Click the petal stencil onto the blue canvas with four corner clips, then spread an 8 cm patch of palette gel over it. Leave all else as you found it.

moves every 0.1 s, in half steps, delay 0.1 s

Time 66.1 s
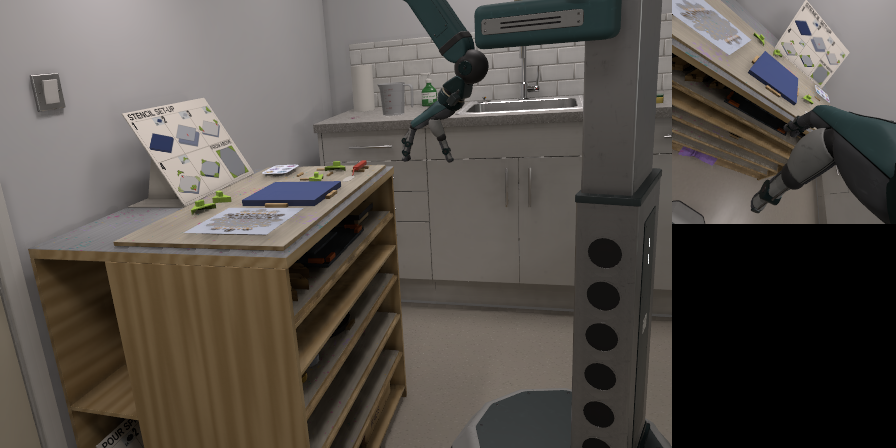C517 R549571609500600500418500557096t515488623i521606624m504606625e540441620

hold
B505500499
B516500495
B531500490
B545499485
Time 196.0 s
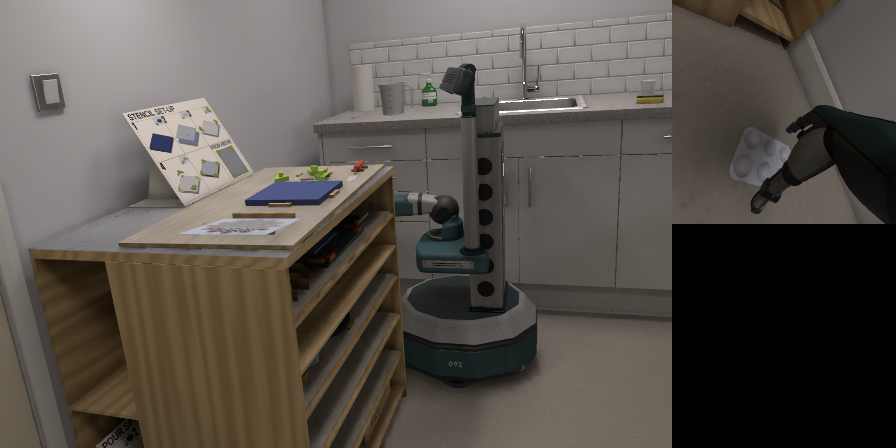C517 R469796822504597524401507489072t515488623i515606624m506544574e505654814

R515504473528466517500
R511504482518478511500
R505502493509490504500
hold
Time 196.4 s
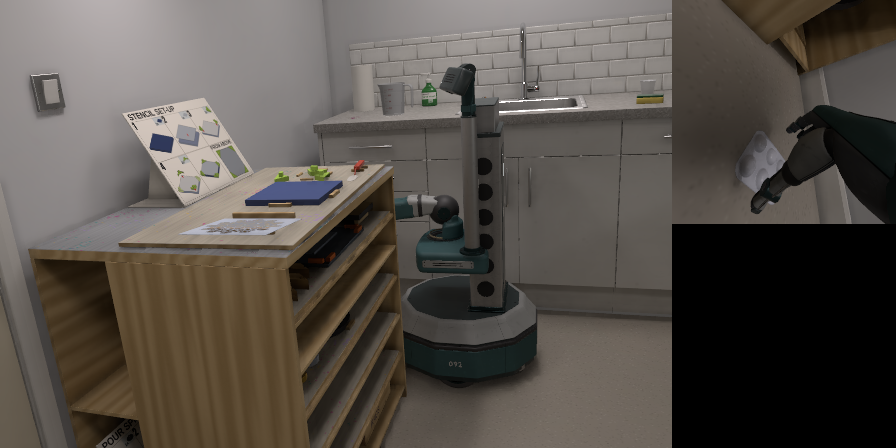C517 R471796818485590540406500466072t515488623i515606624m506544574e504659810

R500500498
hold
hold
hold
R500500500500500500500
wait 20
R496520503507494503500
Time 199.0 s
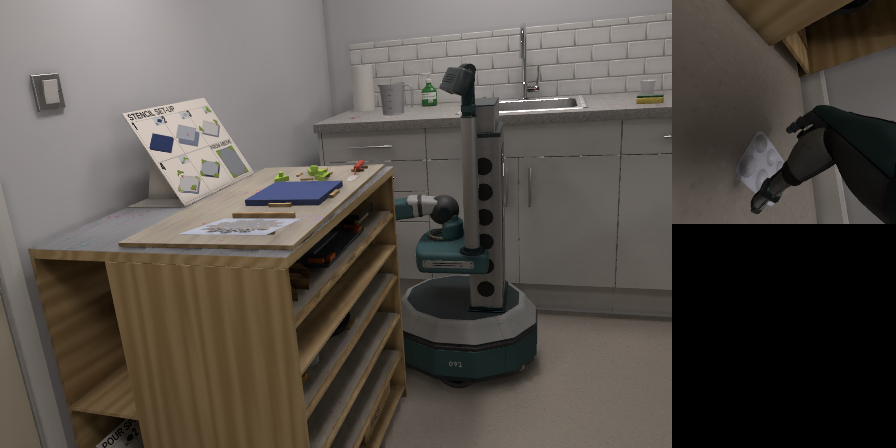C517 R472796818485590541406500465072t515488623i515606624m506544574e504659810

R491540506513488506500
R491544506511490506500
R494536503507494505500
R498526500504496501500
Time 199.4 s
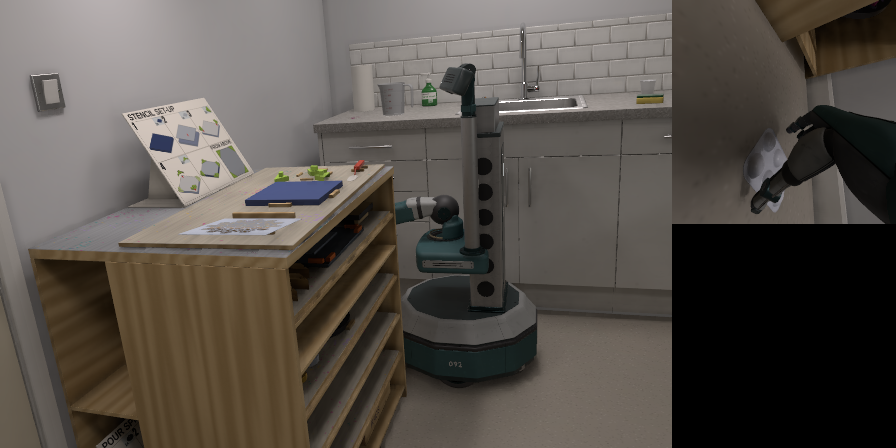C517 R470804819479586546409500459072t515488623i515606624m506544574e504669810

R498518500
R500512500
R500508500
hold
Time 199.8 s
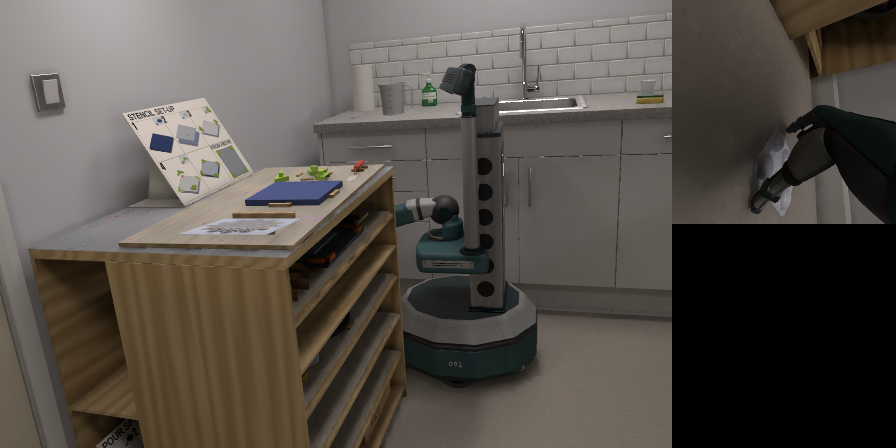C517 R470807819479586547409500458072t515488623i515606624m506544574e505672810

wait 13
Rt500507502i500490502
hold
Rt500507501i500491501
Rt500504500i500495500
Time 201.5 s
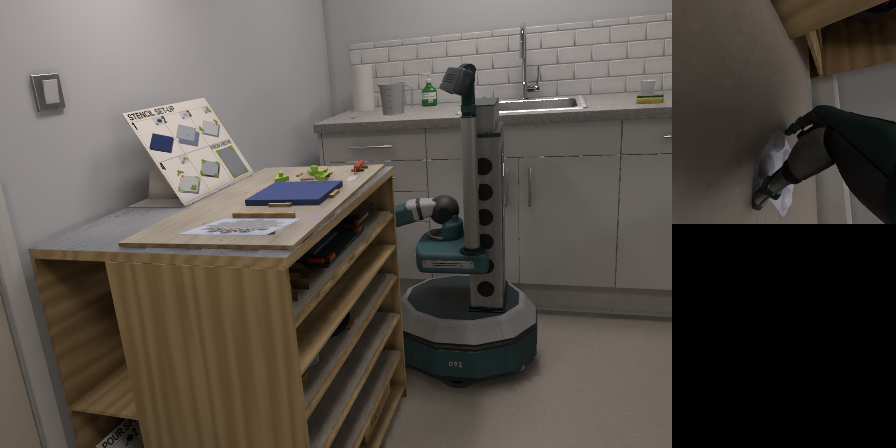C517 R470807819479586547409500458064t515492624i515598625m506544574e505672810

Ri500495500
Ri500494500
Rt500502499i500494500
Rt500505500i501494500
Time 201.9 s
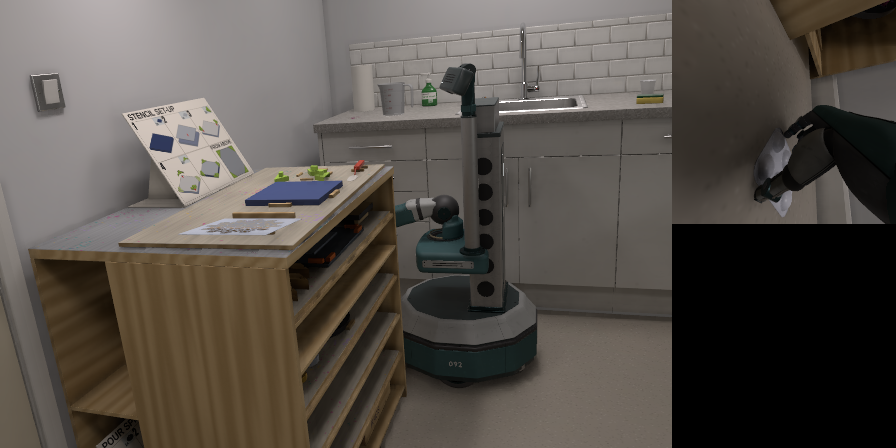C517 R470807819478586547409500458057t515496624i515593625m506544574e505672810

Rt500503500i501500500
Rt500506501i501493501
Rt501507501i501492501m500500498
Rt501508501i501490501m500500497
Rm500500497
Rm500500497
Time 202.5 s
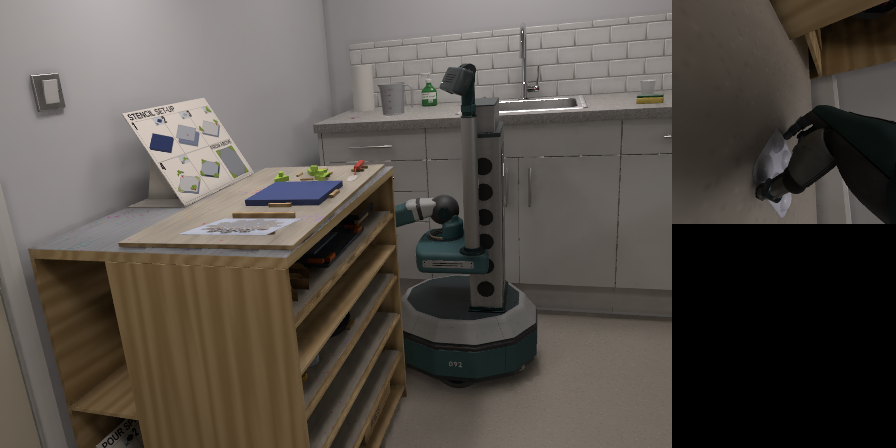C517 R470807819478586547409500458053t515499624i515590625m506544571e505672810

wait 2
R500498500
R500494500
R500488500
R500486500t501506501m500500499
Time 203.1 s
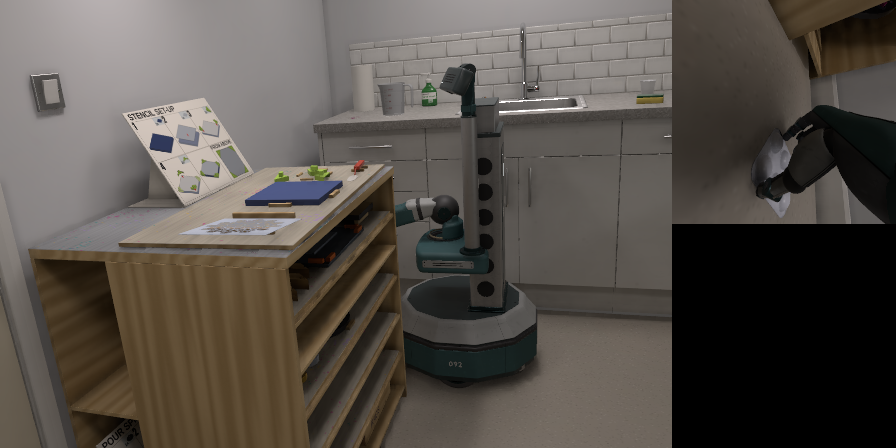C517 R470806819478586547409500458049t515501625i515587626m506544569e505671810

R498482500t501506500i500495499
R500478502t500506500i500494500
R500478502t499507499i500493499m500500499
R498484500t499501499i500495500m500500506
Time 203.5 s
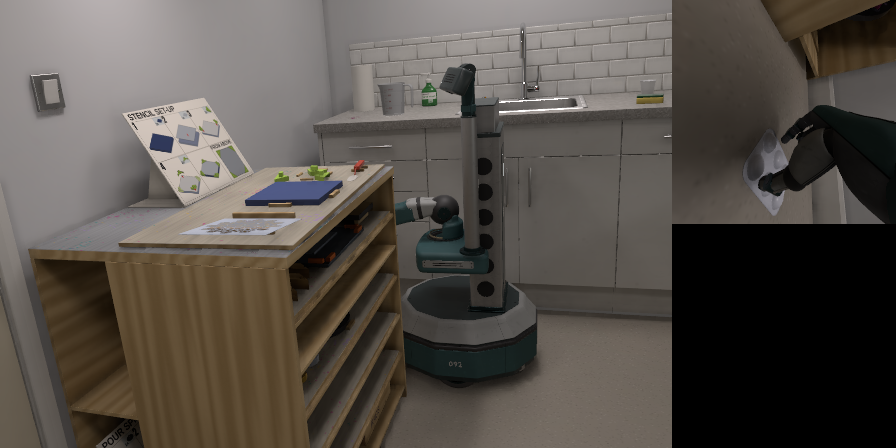C517 R470803819479586547409500458038t516508625i515580625m506544569e504667810

R500494500t500502500i500495500
R500498500t500504500i500496500
Ri500495500
Rt500505500i500495500
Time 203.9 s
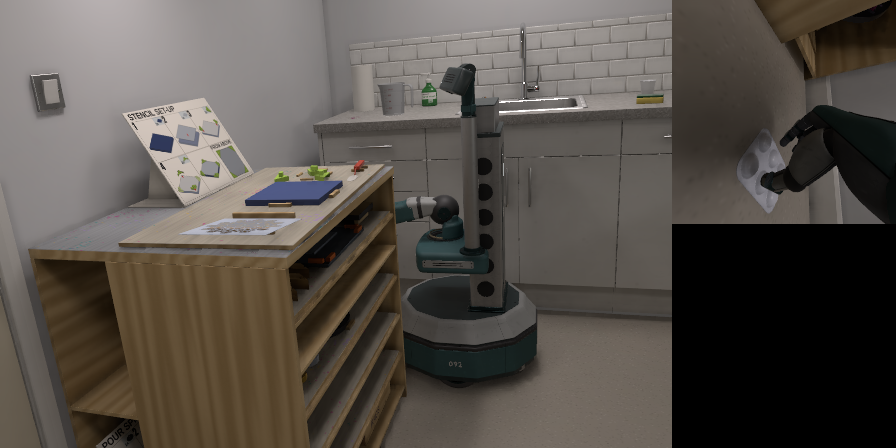C517 R470801819479586547409500458031t515512625i515573625m506544574e504665810

Rt500505500i500496500
Rt500505500i500495500
Rt500505500i500495500
Rt500505500i500495500
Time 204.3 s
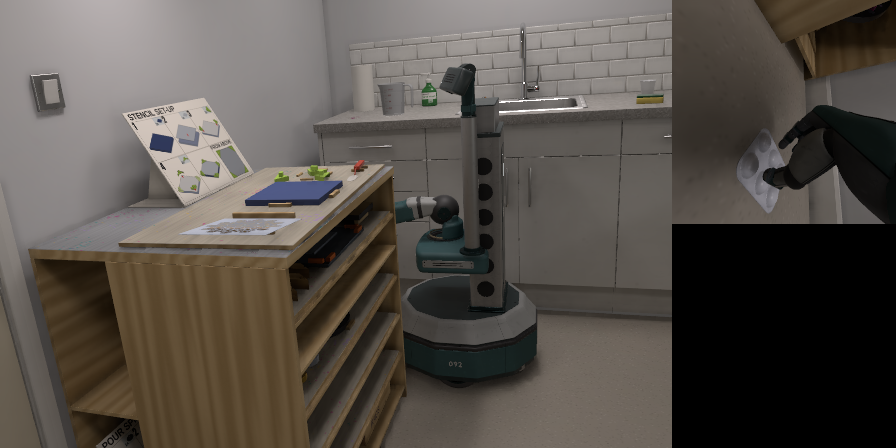C517 R470801819479586547409500458022t515518625i516568625m506544574e504665810

Rt500505500i500495500
Rt500506500i500495500
Rt499506500i500495500
Rt499506500i500495500
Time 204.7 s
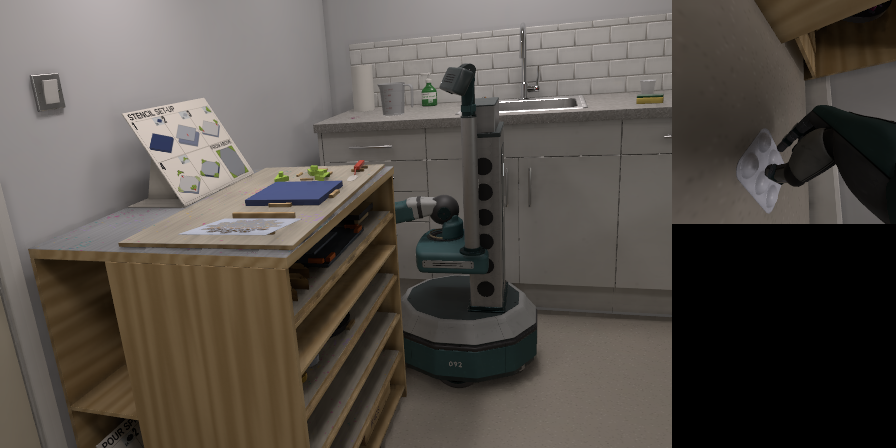C517 R470801819479586547409500458014t516524625i516562626m506544574e504665810

Rt500506500i501495500
Rt500506500i501495500
Rt500506500i501495500
Rt500506500i500495500
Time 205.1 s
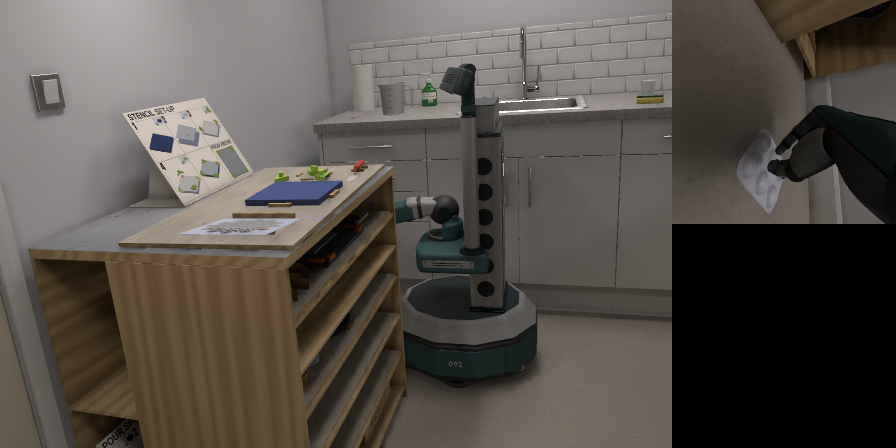C517 R470801819479586547409500458004t515531625i516556626m506544574e504665810

Rt500506500
R498488502489512496500t500506500
R497472507472528491500t500506500
R494472509457548488500t500504499i501495499
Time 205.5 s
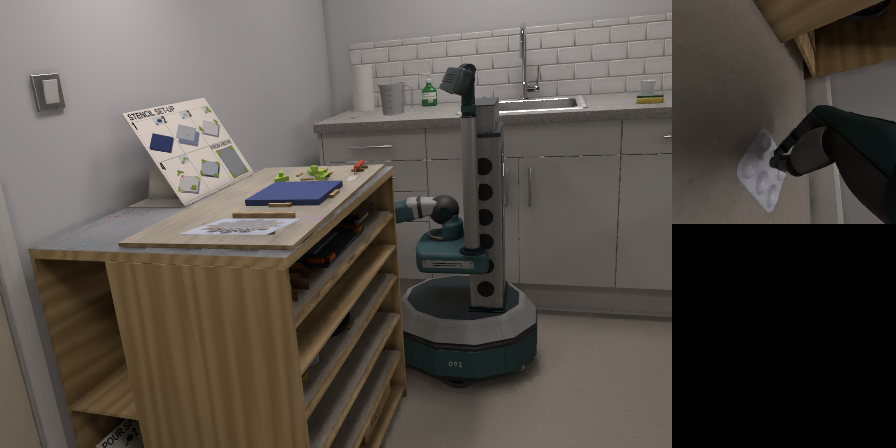C517 R470800819481587545408500461000t515538625i517552626m506544574e504664810

R494484513448562483500t501514494i502485494m500500498
R495492515446570482500t501513495i502486495m500500497
R495496515448574481500t500503499i500501500m500500497
R497500515452576483500m500500497
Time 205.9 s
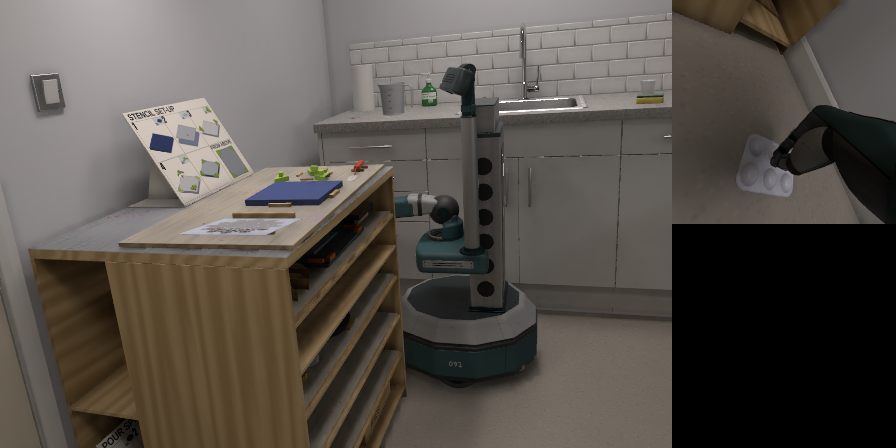C517 R469797820503599515400503501000t515539625i517548624m506544573e505655814

R495500515454578482500m500500499
R497502515458580482500m500500501
R501502514462580481500t500504499
R503504516466582480500m500500502
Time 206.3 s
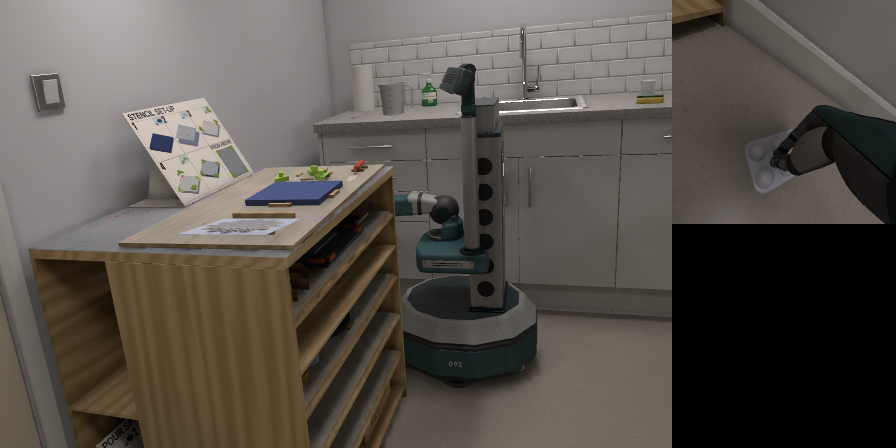C517 R469797821513596476417524550000t515538625i517549625m506544571e506654818

R501504514468584480500t500503499
R502504512471586477500i500502501m500500501
R502502512475586476500m500500501
R504502511481586475500
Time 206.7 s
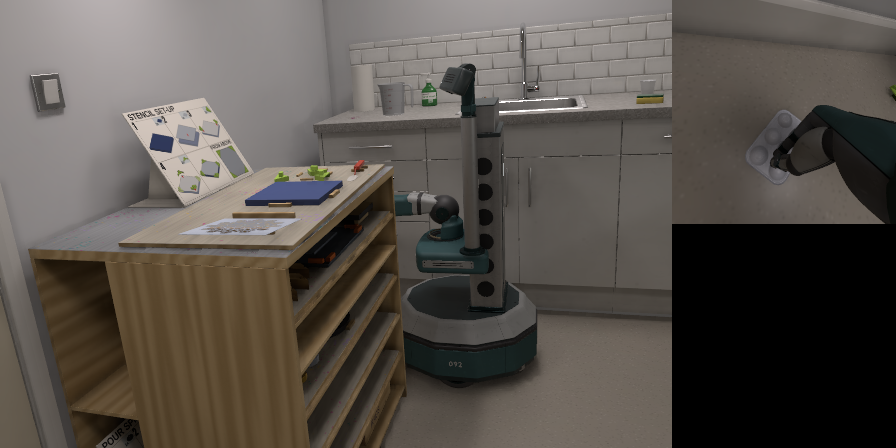C517 R469797822503585448463549579000t514538625i517549625m506544573e506655821

R504504509485584474500t501506498i501497499m500500499
R501502506490560481500m500500497
R500502502496528491500
R500500500t501504499i500499499m500500497
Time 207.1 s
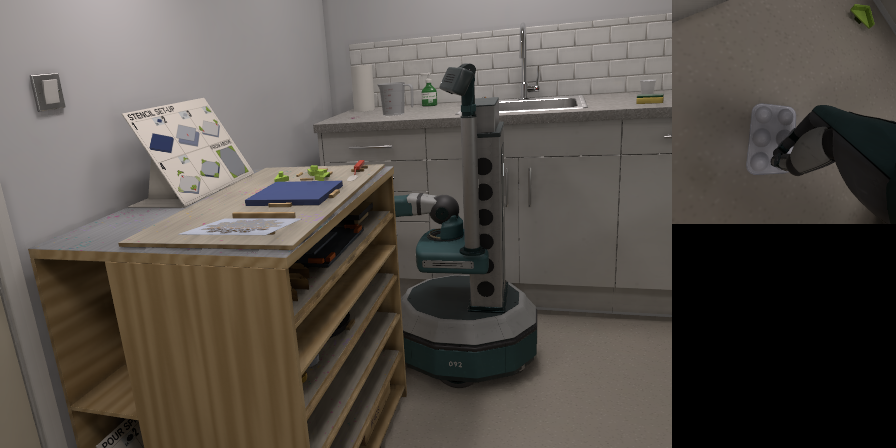C517 R469798824485580442518560578000t515539624i518550625m506544572e507656821

Rm500500499
R500498500500500500500t501503499i500501500m500500501
R500500500t500503499
Rm500500502
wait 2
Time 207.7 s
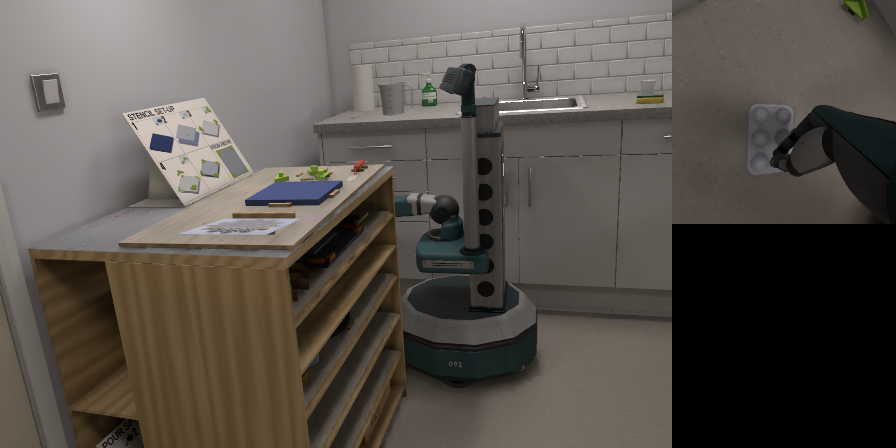C517 R469798824484580442521560577000t514538625i518549625m506544572e507657821

Rt501504499i500502500
Rt513505499i498520504m500499508
Rt536521489i499552500m498511535
Rt546536475i502580483m497556553
Rt535546462i508575469m498600528
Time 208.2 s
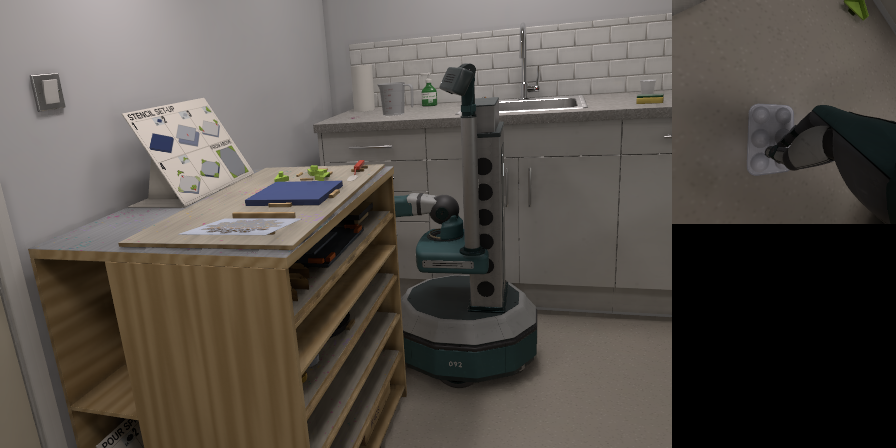C517 R469798824484580442521560577000t538549621i516580629m505545595e507657821

Rt511546457i509554469m500598495
Rt494533470i506523480
Rt496516484i504506494
Rt497502500i498490510m500511493
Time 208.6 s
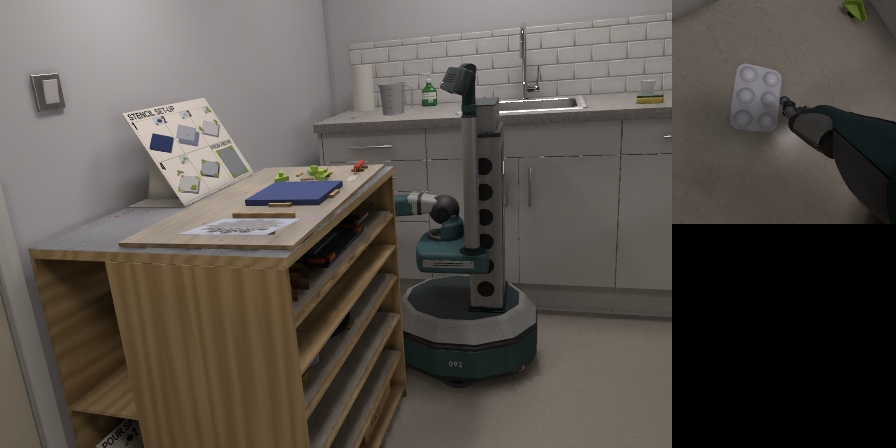C517 R468796824484580442521560577020t560599576i524641600m504628622e507655821

Rt498485510i492459526m499471505
R505512503t488470514i491427527m501427486
Rt475459508i496423514m501418463
Rt468457498i499449502m502446449
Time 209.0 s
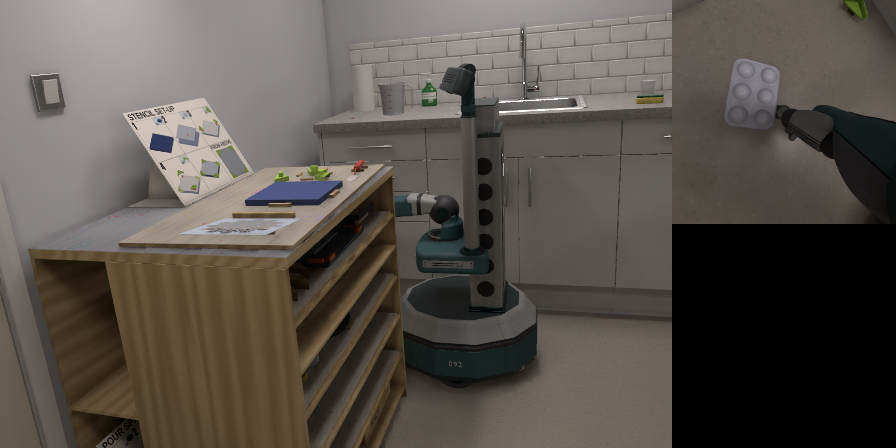C517 R469798824484580442522560577000t551582587i516589628m504577621e507656821

Rt475470493i500477497
R500500500t486483496i500494499m501497485
Rt494497494i500496499
R500494500t498498498i500496499
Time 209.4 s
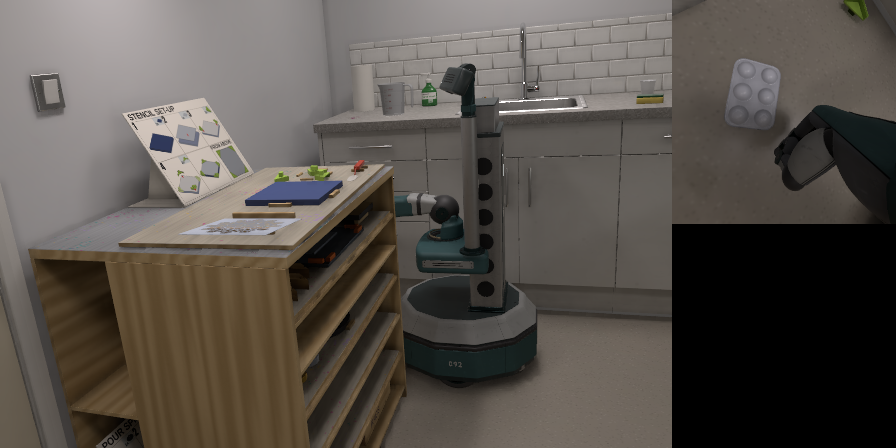C517 R469798824484580442521560577000t523546583i517553626m506544575e507657821

R498474500500498500500i500496499
R491458504500492500500t499498499
R472462513500474500500
R455478521500456500500
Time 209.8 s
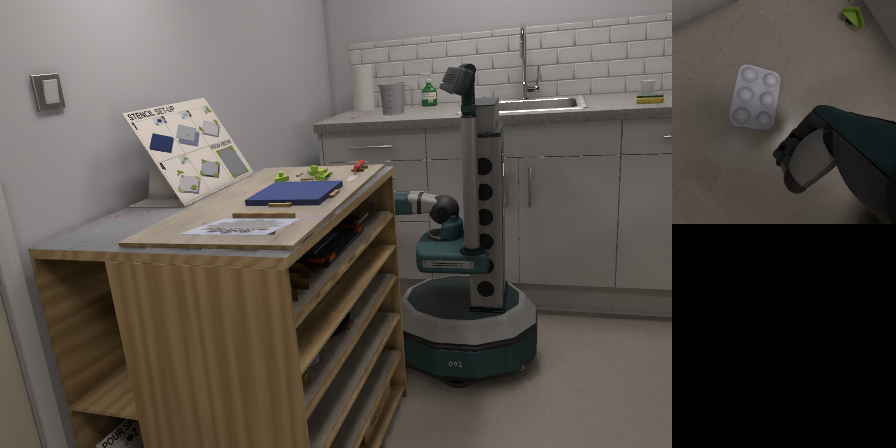C517 R468792825487580441518560578000t521544581i517549625m506544574e507652821

R447492522500448500500
R447498522500448500500
R451502522500450500500
R455500519500454500500
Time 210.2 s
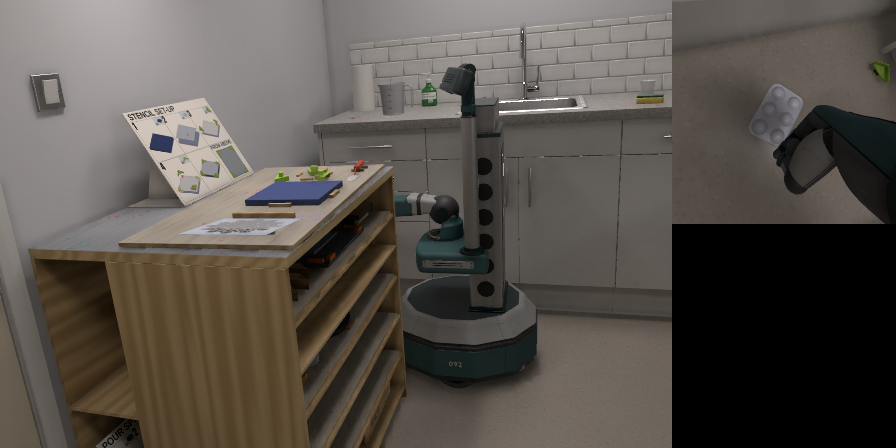C517 R458790829509580440489560579000t521544580i517548625m506544574e507656823

R472500512500470500500
R487500505
R496500501500498502500
hold
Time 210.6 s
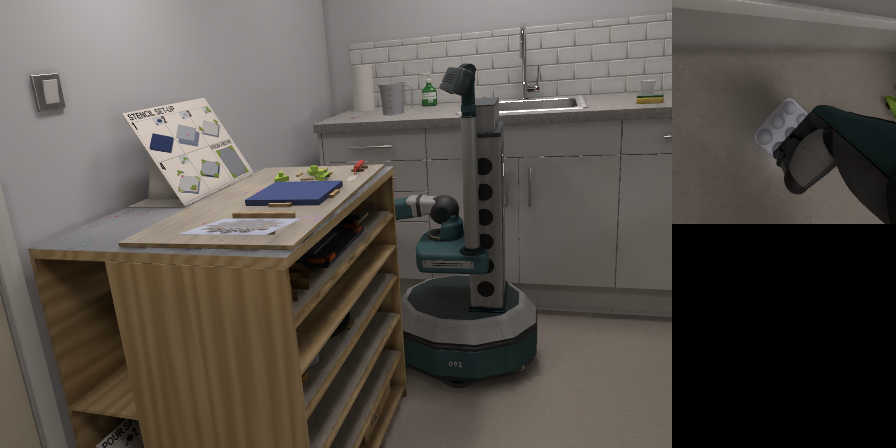C517 R453790832520580443475560576000t521544580i517548625m506544574e507663823

R500500500
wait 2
Rt500500509i499510502m500500505
Rt498492529i500523504m499506525
Rt496467543i501543503m498531545
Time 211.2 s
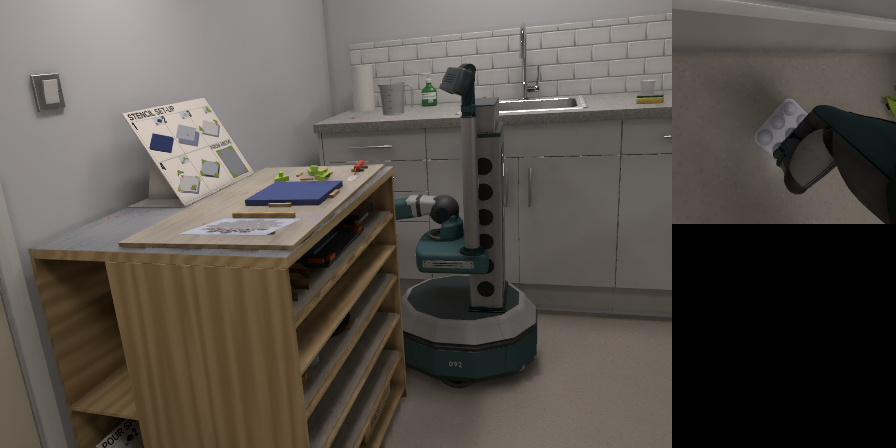C517 R453790832519580443474560576000t521544582i517550625m506543575e507662823

Rt495450534i503544499m499557543
Rt496452515i502532496m500556525
Rt498473501i502517496m499536506
Rt500489498i502508498m499514500
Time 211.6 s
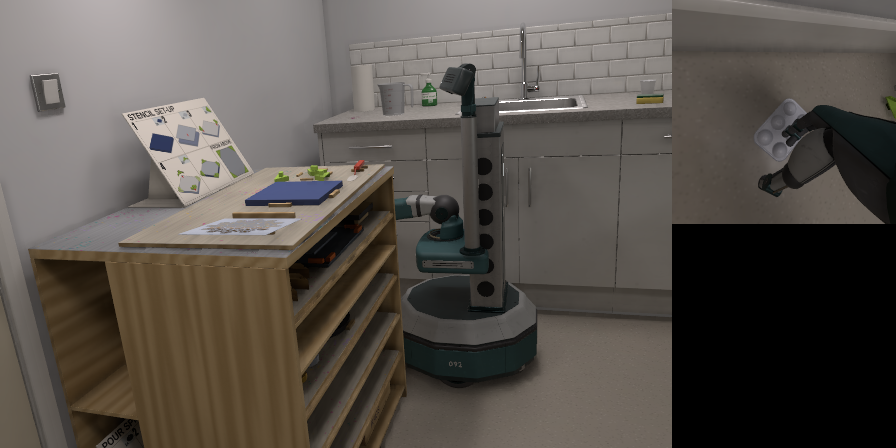C517 R453790832519580443474560576079t516501625i519598627m505592625e507662823

Rt500495499
Rm500502500
hold
hold
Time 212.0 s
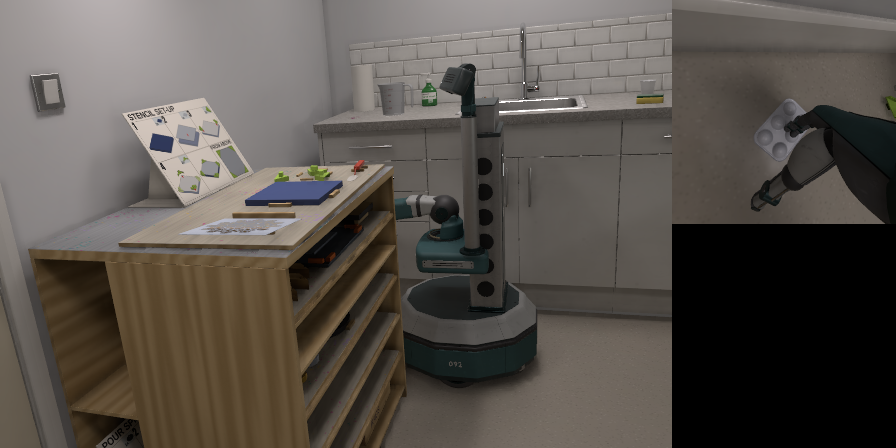C517 R453790832519580443474560576096t515488623i521605624m504606625e507662823

R500508500t500511501i500488501m500492500
R500514500i500485501m500488500
R500512500t500514501i500487501m500488500
Rt500512500i501489500m500488500
Rt500506500i501496500m500489500
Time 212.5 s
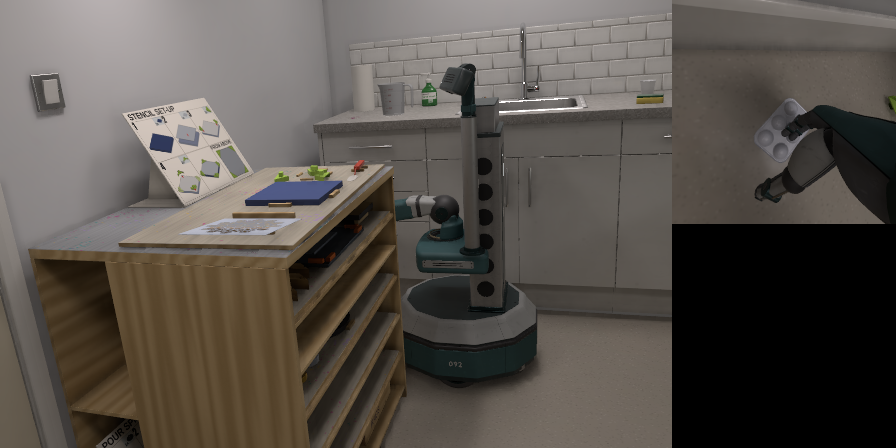C517 R453792832519580443474560576079t515499624i521591625m504596625e507665823

Rt500505500i500497500m500495500
Rt500501500i500501500
Rt500507500i500496500m500499500
Rt500503500i500498500m500497500
Rt500507500i500496500
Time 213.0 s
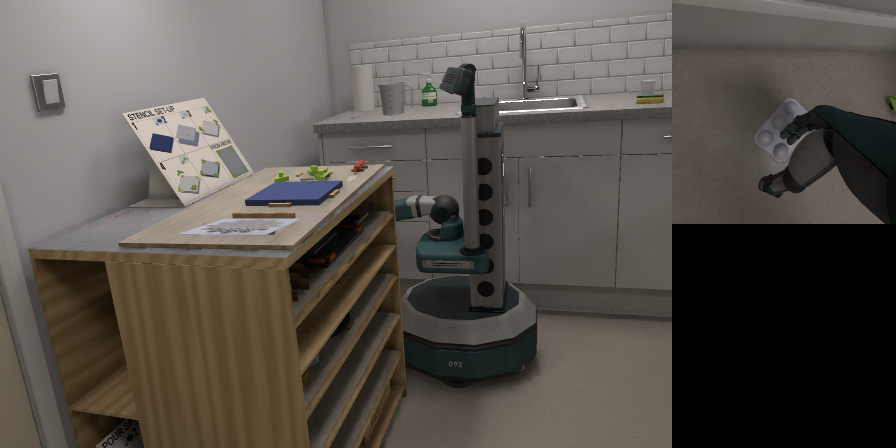C517 R453792832519580443474560576064t515508624i521586626m504587625e507665823

Rt500499500i500500499
hold
Ri500501500
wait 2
R500510500
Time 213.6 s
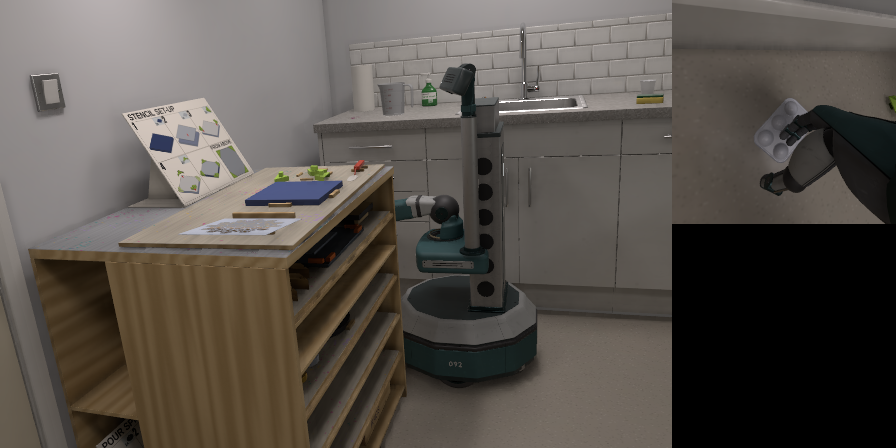C517 R453792832519580443474560576059t515510624i521584625m504584625e507665823

R500522500
R500528500
R502528500
R500526500
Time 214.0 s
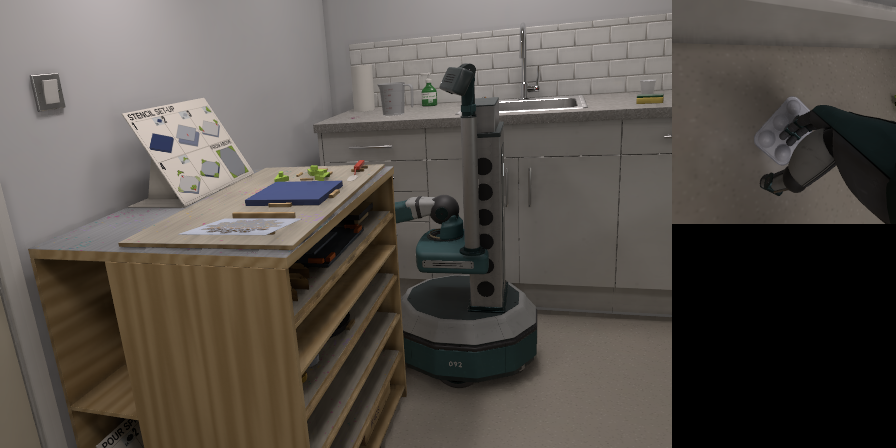C517 R453796832519580443474560576059t515509624i521584625m504584625e508669823

R500526498500502500500
R504516489
R508506480
R511500473m500501500
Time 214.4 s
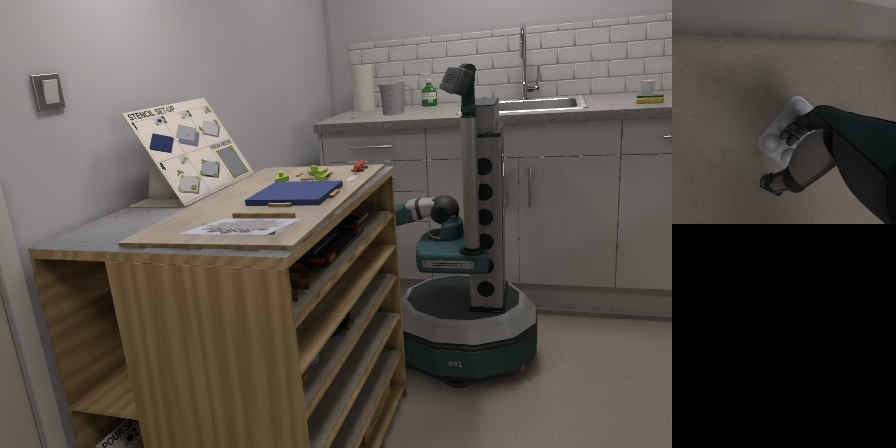C517 R454801830519580443475560576059t515509624i521584625m504584625e508674822

R511500471500498500500
R514500467500494500500i500501500
R518500464500490500500
R523500459500486500500
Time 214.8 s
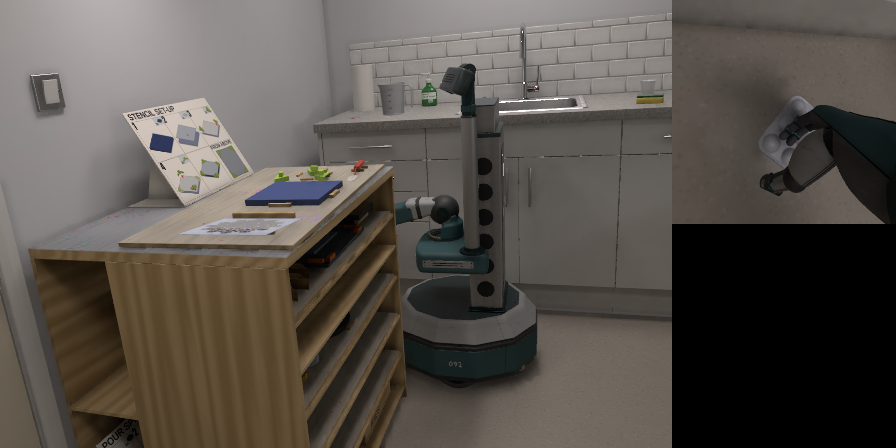C517 R456801824520580443473560575059t515509624i521584625m504584625e507670819

R524502457500484498500
R524500455500486498500
R526500454500488500500
R526502456500490500500
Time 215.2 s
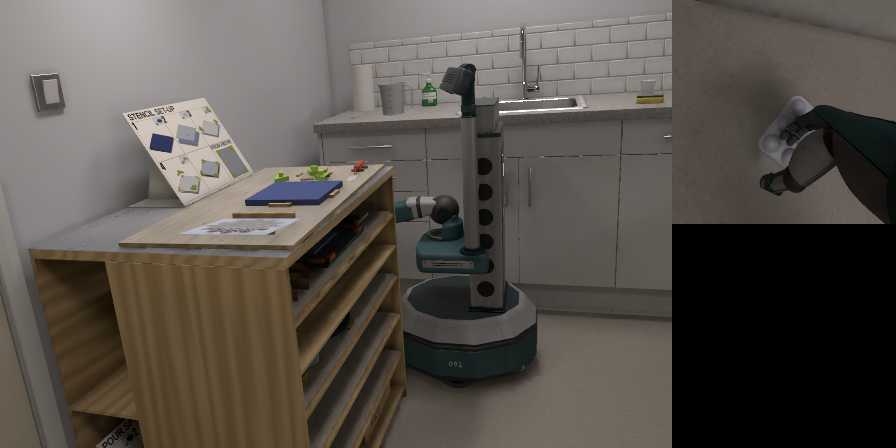C517 R461801815526580446465560572060t515509624i521584625m504584625e505666815

R524502457
R524500455500500498500
R522500453500506498500
R517502452500514500500
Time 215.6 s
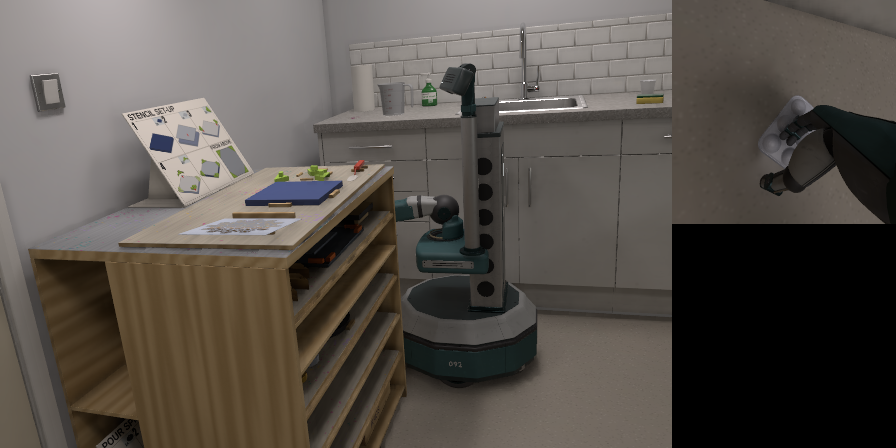C517 R467801805528580447463560571060t515509624i521584625m504585625e504662810

R513502451500522500500
R509500451500528500500
R505500450500534500500
R498502449500540500500
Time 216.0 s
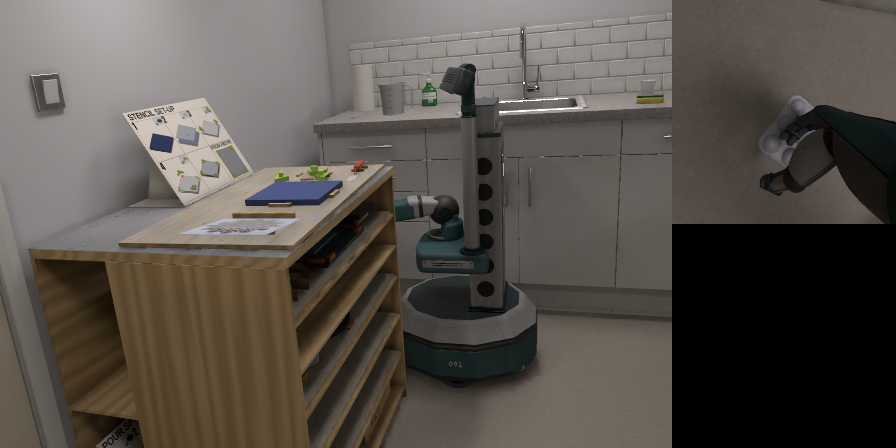C517 R469801795518580443476560576060t515509624i521584625m504585625e503660803

R495502450500542498500
R491500453500542498500
R487500452500540500500m499500500
R485502452500538500500i500501500
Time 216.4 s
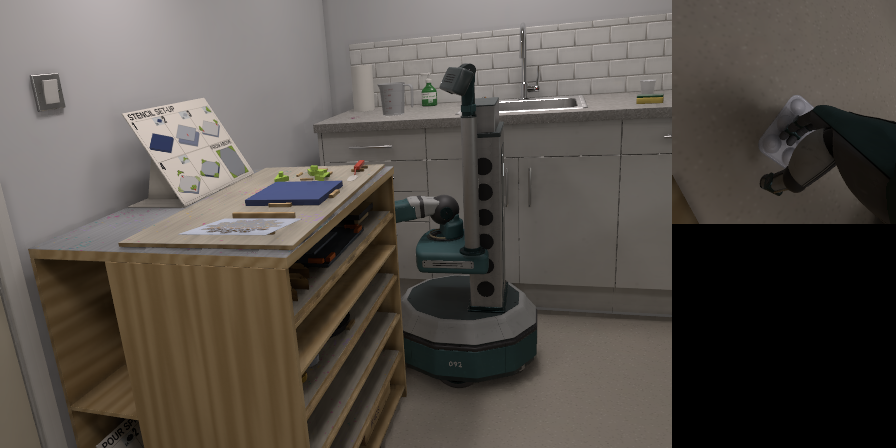C517 R466801783498580440503560580060t515509624i521584625m504584625e503659793

R485498456500536500500
R489484476500530500500
R493468495500522500500
R499462504500518500500
